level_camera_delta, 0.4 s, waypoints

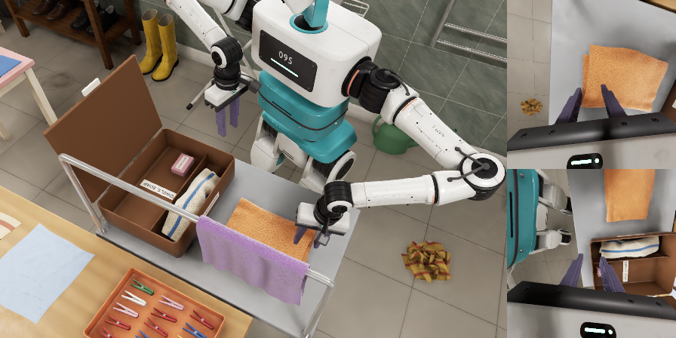R -44 839 795, 0 100 -1, -64 -1 -76, 41. L 188 995 508, -13 99 6, -98 -14 14, 47. Base. Camera 1066, 3 79 61, 100 -4 0

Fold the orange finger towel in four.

R474480544501508500500 L494510486496536504500 B500500500
